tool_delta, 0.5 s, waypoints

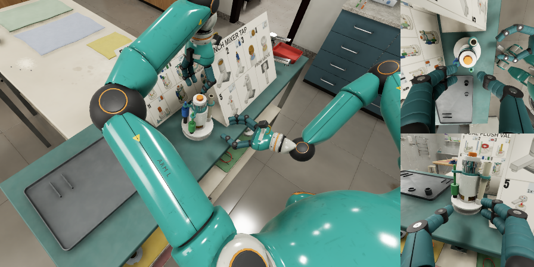R 137 578 452, -85 24 47, 45 -14 88, 50, tips 0 -34 146, 12 33 147, -12 34 147. L 20 435 507, 1 100 1, 71 -1 -70, 35, tips 0 27 145, 12 -26 146, -12 -26 146. Base. Camera 666, 5 80 59, 100 -6 0

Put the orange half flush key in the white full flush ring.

R501499500500500500501t500500500i500500500m500500500 L469494476499500500501t500500500i500500500m500500500 B500500500
